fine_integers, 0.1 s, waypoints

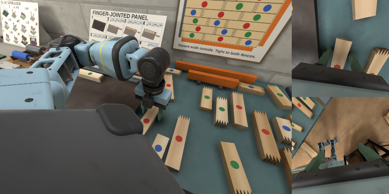R 305 -306 1158, 0 0 -100, 0 -100 0, 110. L 365 311 866, 0 -1 -100, 47 -89 1, 55. Base. Head 57 44. Camera 181 69 1245, 39 61 -69, 84 -54 0
30529,-30560,115796,-31413,-3,-9,11000,36494,31113,86593,30440,7517,-17,5521,0,0,0,9976,7653

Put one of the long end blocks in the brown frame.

30539,-30558,115792,-31413,-6,-10,11000,36468,31064,86700,30477,7392,-6,3221,20,16,7,9927,7639
